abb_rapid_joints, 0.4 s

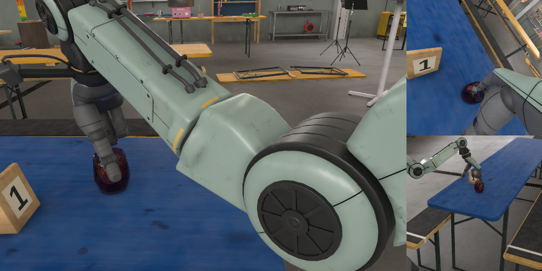R joints -49 37 82 -17 -99 19, 537 465 858, -14 -21 -97, 91 36 -21, 83, tips 19 -13 147, 20 125 148, 8 52 90, -13 49 80. Torso joints 567. Camera 61 302 1116, 91 0 -41, -1 -100 -2
MoveAbsJ [-49.4,37.0,81.5,-17.3,-98.6,18.5], vmax, fine, tool0;
g_MoveTo 82.9;
Set_thumb [19.2,-13.1,147.4];
Set_index [19.8,125.3,148.3];
Set_middle [8.2,52.4,89.8];
Set_ring [-13.3,48.6,79.7];
Set_torso [567.0];

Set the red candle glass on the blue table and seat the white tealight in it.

MoveAbsJ [-49.4,35.8,79.9,-17.2,-95.6,19.4], vmax, fine, tool0;
g_MoveTo 82.8;
Set_thumb [19.4,-13.3,147.0];
Set_index [19.1,125.6,147.9];
Set_middle [8.2,52.4,89.1];
Set_ring [-13.3,48.6,80.0];
